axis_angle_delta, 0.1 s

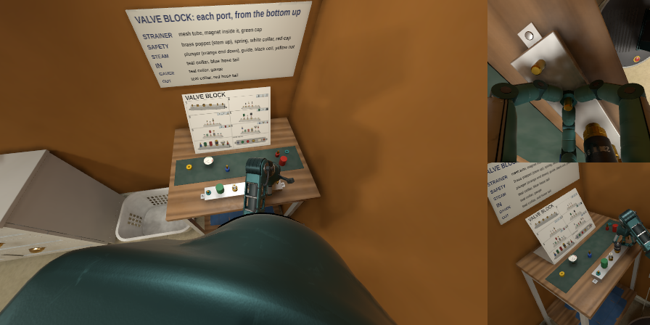R 436 36 27, 0 0 -100, -83 56 0, 18, tips 0 -18 135, 15 8 136, -15 9 135. Base. Head 20 57. Camera 96 23 725, 51 18 -84, 34 -94 0

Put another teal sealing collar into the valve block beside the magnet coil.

position: 0.0 0.0 0.0; gripper: 0.3; thumb: 0.0 0.2 -0.1; index: -0.3 -0.3 -0.2; middle: 0.4 -0.3 -0.2
base: 0.0 0.0 0.0
